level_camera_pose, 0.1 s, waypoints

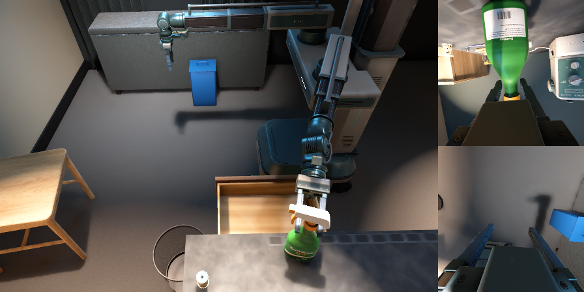R -282 842 1394, 0 100 0, -1 0 100, 80. L 204 656 321, -24 22 -95, 97 0 -24, 41. Camera 1551, -2 73 68, 100 2 0
R429711598500600500499500600080 L551664330476522405597500476041

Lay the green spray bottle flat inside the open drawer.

R429711599500600500499500600080 L551664330476521405597500476001
